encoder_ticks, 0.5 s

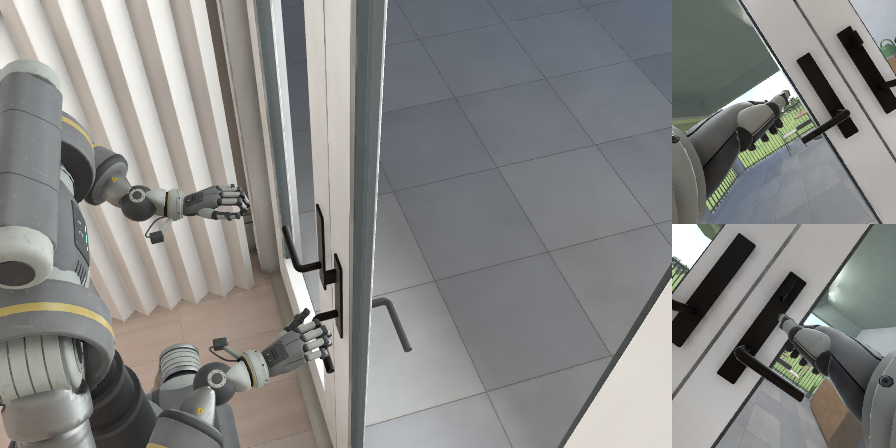R joints -1 39 -41 126 -48 -42 80, 455 -98 960, 68 21 -70, 71 7 70, 0, tips 54 80 67, 19 68 88, 4 70 93, -11 66 89, -27 58 77. L joints -33 61 -17 136 -64 -36 113, 377 217 975, 66 -25 -71, -73 2 -68, 0, tips 54 -80 67, 20 -68 88, 4 -70 93, -11 -66 89, -27 -57 77. Torso joints 311. Camera 326 -725 2103, 17 60 -78, 96 -28 -1
2036,2490,1578,3484,1506,1571,2954,0,54,80,67,19,68,88,4,70,93,-11,66,89,-27,58,77,1673,2743,1852,3592,1317,1637,3332,0,54,-80,67,20,-68,88,4,-70,93,-11,-66,89,-27,-57,77,311

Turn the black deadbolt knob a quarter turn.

2002,2521,1550,3529,1418,1555,2913,0,54,80,67,19,67,88,4,70,94,-11,65,88,-27,57,77,1673,2743,1852,3591,1316,1637,3332,0,53,-81,67,20,-68,88,4,-71,94,-11,-66,89,-27,-57,77,312
